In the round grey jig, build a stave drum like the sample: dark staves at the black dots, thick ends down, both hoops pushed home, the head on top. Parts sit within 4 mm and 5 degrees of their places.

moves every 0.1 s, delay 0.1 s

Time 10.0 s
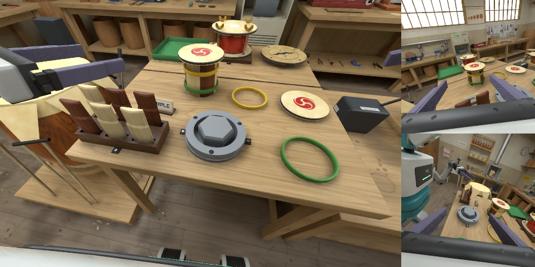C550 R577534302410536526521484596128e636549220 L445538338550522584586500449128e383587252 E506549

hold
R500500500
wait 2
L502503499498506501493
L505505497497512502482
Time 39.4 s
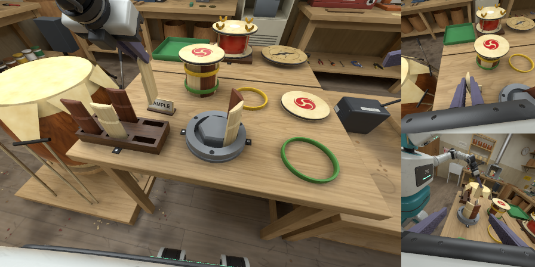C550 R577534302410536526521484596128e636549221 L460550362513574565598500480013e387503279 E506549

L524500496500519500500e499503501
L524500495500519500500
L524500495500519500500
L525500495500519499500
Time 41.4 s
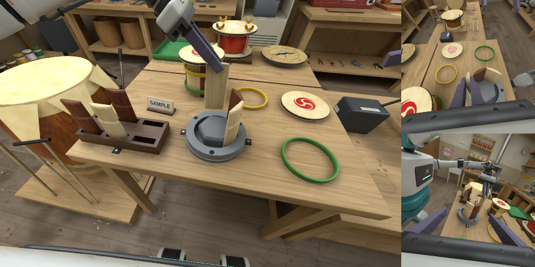C550 R577534302410536526521484596128e636549221 L514552350566575494490500400013e417518304 E506549

L506506498500505500500
hold
L500500500
hold
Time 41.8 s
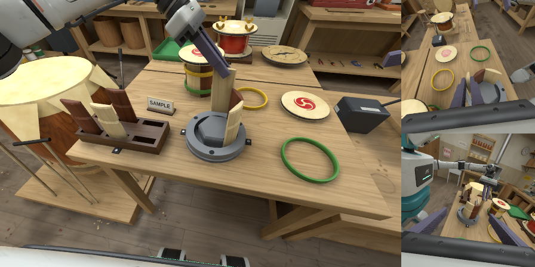C550 R577534302410536526521484596128e636549221 L518554349566574487481500402013e422520306 E506549

hold
hold
L498502497500501501500
L497505495
L497506495
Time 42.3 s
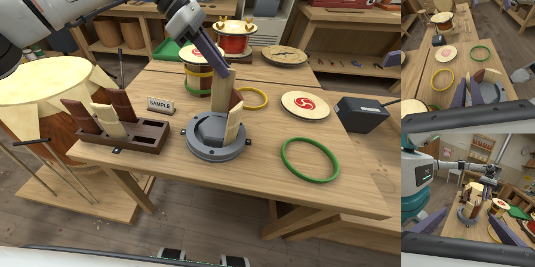C550 R577534302410536526521484596128e636549221 L518555349565575487481500402013e422520305 E506549

L498507496
L499508498
L500508498
L500510499
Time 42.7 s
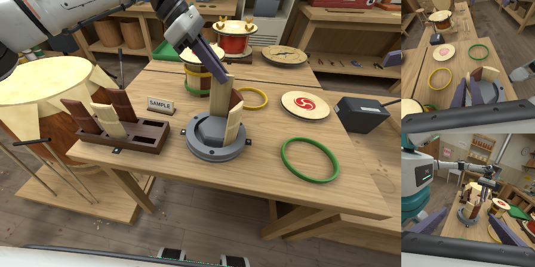C550 R577534302410536526521484596128e636549221 L517558347565575487480500402013e419521305 E506549

L500512499
L500513499
L500512500
L500509500
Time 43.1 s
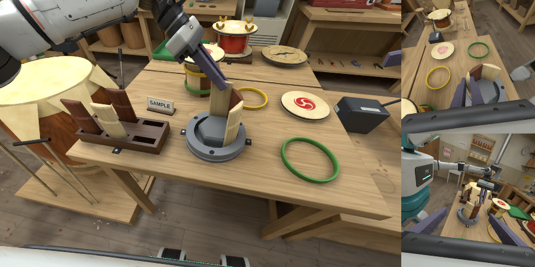C550 R577534302410536526521484596128e636549221 L517563347565575487480500402013e418524305 E506549

L500506500
hold
hold
hold
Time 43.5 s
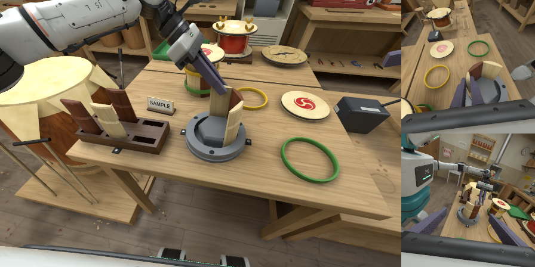C550 R577534302410536526521484596128e636549221 L517566347565575487480500402013e418525305 E506549

L500500500500500500510
hold
hold
hold
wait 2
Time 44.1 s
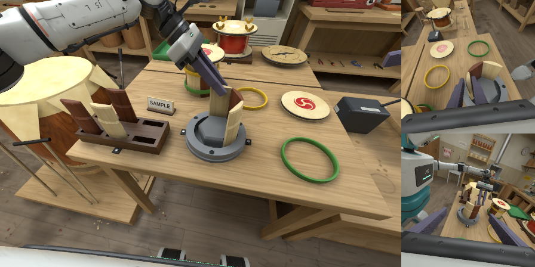C550 R577534302410536526521484596128e636549221 L517566347565575487480500402023e418525305 E506549

hold
hold
R483505503500500500494 L500488499
R465511507499500500487 L497477499
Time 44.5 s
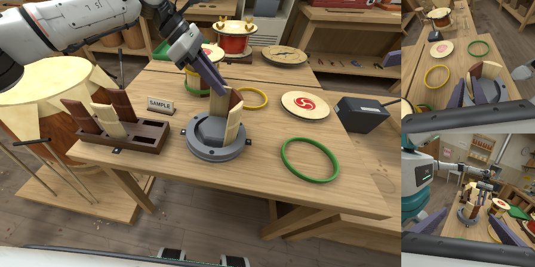C550 R577534302410536526521484596128e636549221 L517566347565575487480500402023e418525305 E506549

R456513509e501491505 L484477498500500499500
R453513511499500499481e499504517 L469483496500500498503
R450512513498500499500e495518532 L457490495499501498500
R449512513498500499492 L451497494499501497505e462502483
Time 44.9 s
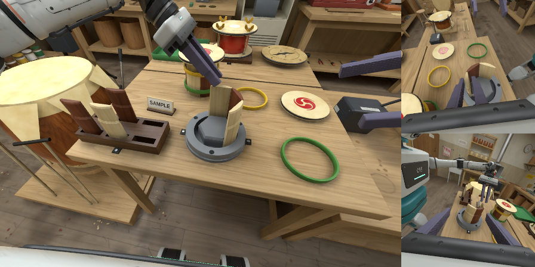C550 R559540306411537525521485597108e636548224 L510557346566574487481501402023e412522303 E506549

R449512513498500498500 L449500494499501497500e462506481
R448510514498500498492 L449499495499500496503e465511481
R448509515498500497500 L449499496499500496500e468509479
R448508515498500497491 L449498497499500496500
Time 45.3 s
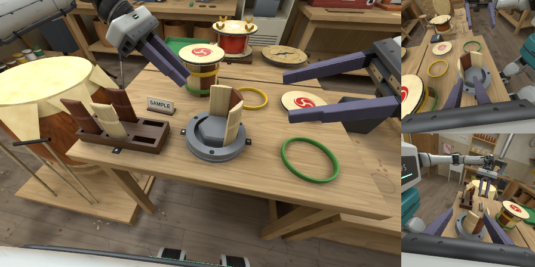C550 R536545312411540522519488597092e631557243 L487556343570570486480501402031e395525295 E506549

R448507516497500496500 L449496497498500495500
R448506517497500495492 L449497497498500495504
R449506517497500495500 L449499496499500496500
R449506517497500495492 L449498494499500497500
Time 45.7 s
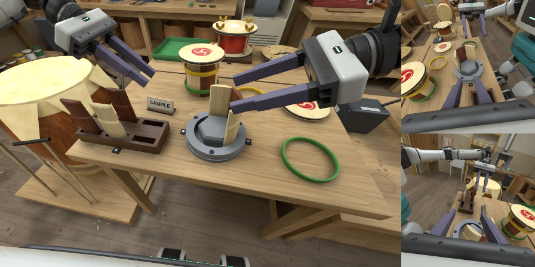C550 R513548318414547519518492598075e619558265 L464554342575564486481500402035e384529285 E506549

R449505518497501496500 L449499492499500497500
R449504519497501496492 L449500491499500497500
R449504518497501495500 L449500490e489500485
R449504519498501495493 L450501489499501499503e491498486
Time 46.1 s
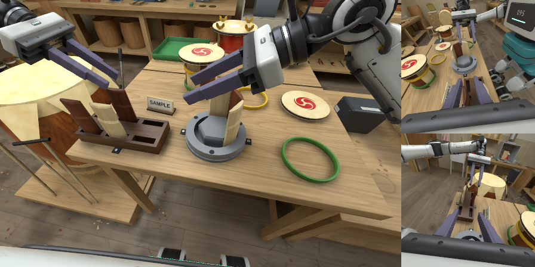C550 R491550326417554516517496599059e602554283 L441554338579560485481501402035e376532277 E506549

R449504519498501496500 L452502489499501498500
R449504520498501497494 L456505489
R449504520499502497500 L467509490
R450504520499502497494 L480512493500500500500
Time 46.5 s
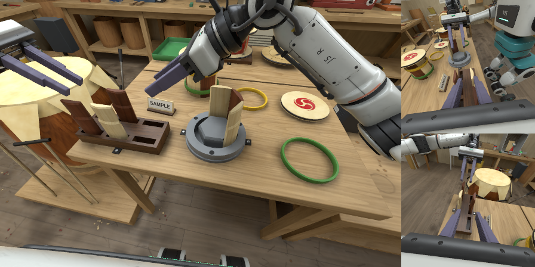C550 R468553334421560514517499599046e580548294 L420555334580558484481500402037e373533271 E506549

R452506520499502498500 L491509496
R454508518499502498500
R463511514
R474511510
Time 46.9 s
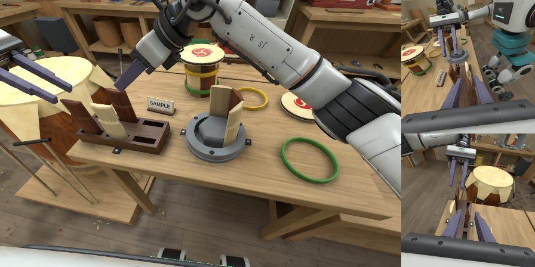C550 R447556342424564514519501598040e558542298 L414559331580558484481500402038e371534269 E506549

R486508506501501500500
R495503502
L500500500
hold
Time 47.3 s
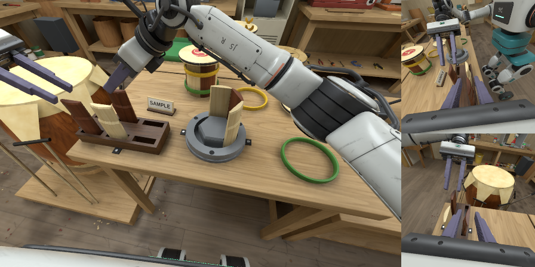C550 R439559344425564515519500598040e551541297 L414559331580558484481500402038e371534269 E506549

R500501501
R497506501
R494512500500500500488
R493514500
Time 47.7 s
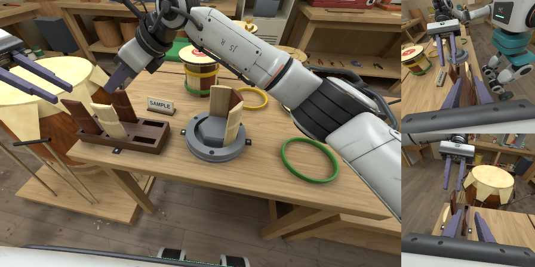C550 R439560345425564515520500598040e550542297 L414559331580558484481500402038e371534269 E506549

R494512501500500500482
R496508501
R498505500
hold
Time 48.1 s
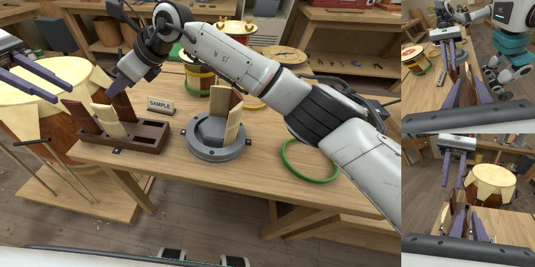C550 R436565345425564515520500598022e548544297 L414559331580558484481500402038e371534269 E506549

R500500500
hold
R500499501500500500478
hold
hold
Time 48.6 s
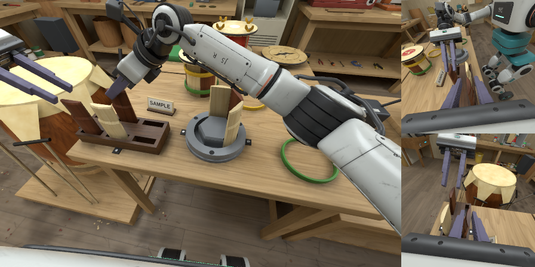C550 R436566345425564515520500598022e548545297 L414559331580558484481500402038e371534269 E506549

R500500499
hold
hold
hold
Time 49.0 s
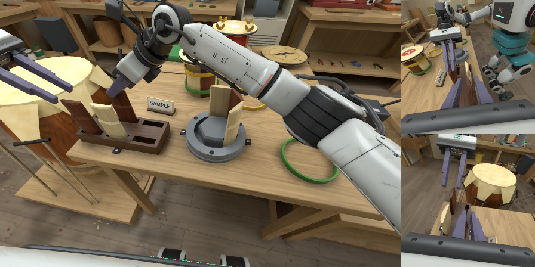C550 R436566345425564515520500598013e548545297 L414559331580558484481500402038e371534269 E506549

hold
R500493500
R500485500
R500476500
R501471500500501500500
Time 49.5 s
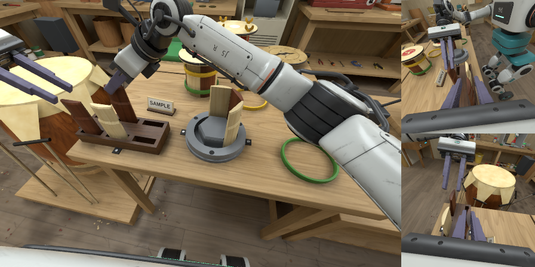C550 R436561345425564515520500598013e548543297 L414559331580558484481500402038e371534269 E506549

R507473501500507500500
R514478501500514500500
R518486501500517500500
R519493502500518500500
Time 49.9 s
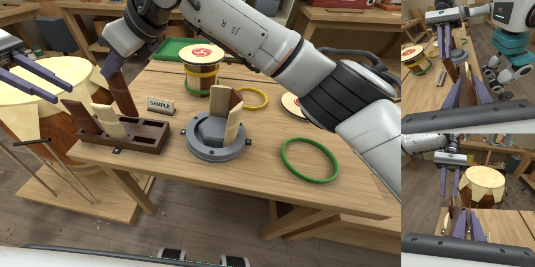C550 R440550345428564526534500594013e551536298 L414559331580558484481500402038e371534269 E506549

R519497502500518500500e517497500
R519499502499518500500 Le500500500
R519500502499519500500
R520500501500519500500
